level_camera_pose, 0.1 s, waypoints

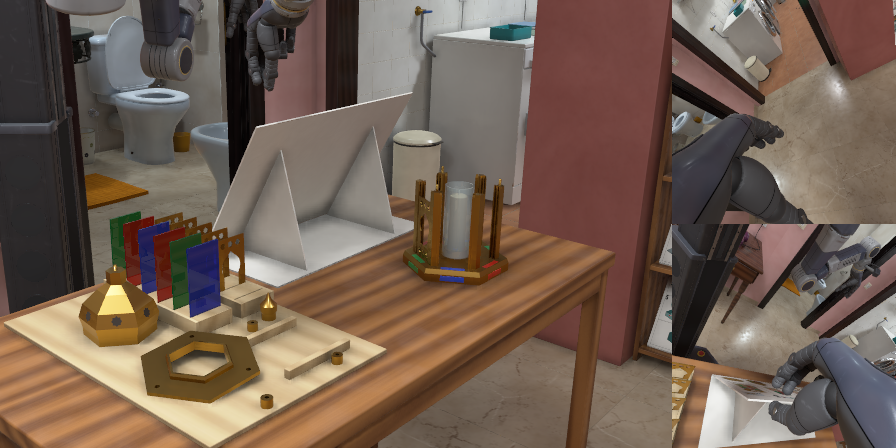R -107 211 1286, -4 99 12, -41 -13 90, 13, tips 15 33 125, 24 61 125, 6 61 125, -10 40 66, -22 39 59. L -222 222 2055, 0 100 0, -45 0 -89, 96, tips 15 12 123, 21 -106 124, 4 -106 125, -13 -107 122, -28 -104 102. Base. Camera 553, 0 33 94, 100 -1 0
R473553572496599512459487590013t500500500i500500500m500500500r500500500l500500500 L444555764500600500455500411096t500500500i500500500m500500500r500500500l500500500 B500500500

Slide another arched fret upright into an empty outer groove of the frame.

R453557564492599509433488574014i500501500r500502499l500500499 L444555764499600501454501411096
